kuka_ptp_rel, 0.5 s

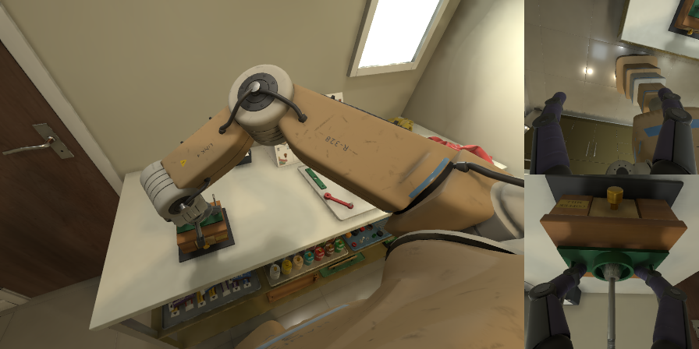R joints 104 -8 -125 87 -64 -15 111, 486 -93 101, 50 -13 -86, 26 97 1, 67, tips 0 -43 146, 0 40 146. L joints 170 22 -143 100 -76 65 -129, 317 300 437, 0 0 -100, 0 -100 0, 126, tips 0 75 146, 0 -74 147. Torso joints 517. Base. Head -36 42. Camera 88 -48 594, 60 -44 -67, -58 -81 0

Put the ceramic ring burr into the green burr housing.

R: PTP_REL {A1 4.33, A2 5.40, A3 4.23, A4 18.39, A5 -7.01, A6 -2.94, A7 12.40}
R: GRIP(66.4)
R: SET_thumb({thumb_x 0.0, thumb_y 2.3, thumb_z 0.0})
R: SET_index({index_x 0.0, index_y -1.7, index_z -0.1})
L: PTP_REL {A1 0.00, A2 -0.08, A3 0.10, A4 0.00, A5 0.00, A6 0.04, A7 0.10}
